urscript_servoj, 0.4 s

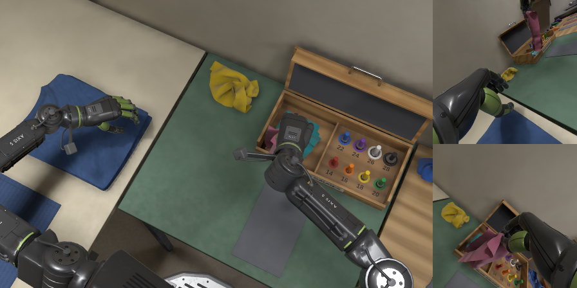R joints 97 34 -88 105 49 -69 68, 574 -60 1127, 27 5 -96, 94 19 28, 0, tips 17 46 122, 21 60 125, 4 49 125, -12 49 122, -27 52 109. L joints 52 87 -72 97 -25 33 106, 457 364 983, 22 -39 -89, -73 54 -42, 36, tips 15 -21 124, 21 -72 126, 4 -72 125, -12 -73 121, -28 -75 109. Torso joints 473. Base. Camera 84 -174 2371, 29 19 -94, 45 -89 -4
servoj([1.6937, 0.5882, -1.5425, 1.8373, 0.8505, -1.2092, 1.1913]) # right
rq_move(255) # right
set_thumb([0.017, 0.046, 0.122]) # right
set_index([0.021, 0.060, 0.125]) # right
set_middle([0.004, 0.049, 0.125]) # right
set_ring([-0.012, 0.049, 0.122]) # right
set_little([-0.027, 0.052, 0.109]) # right
servoj([0.9034, 1.5259, -1.2598, 1.7003, -0.4316, 0.5718, 1.8529]) # left
rq_move(159) # left
set_thumb([0.015, -0.021, 0.124]) # left
set_index([0.021, -0.072, 0.126]) # left
set_middle([0.004, -0.072, 0.125]) # left
set_ring([-0.012, -0.073, 0.121]) # left
set_little([-0.028, -0.075, 0.109]) # left
set_torso([0.473])
set_base([0.000, 0.000, 0.0000])

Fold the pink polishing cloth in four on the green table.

servoj([1.7058, 0.5987, -1.5138, 1.9997, 0.9099, -1.3224, 1.2464]) # right
set_thumb([0.020, 0.074, 0.106]) # right
set_index([0.020, 0.042, 0.118]) # right
set_middle([0.005, 0.040, 0.120]) # right
set_ring([-0.012, 0.050, 0.122]) # right
servoj([0.9037, 1.5254, -1.2599, 1.7001, -0.4326, 0.5715, 1.8539]) # left
rq_move(158) # left
set_thumb([0.015, -0.021, 0.125]) # left
set_middle([0.004, -0.073, 0.126]) # left
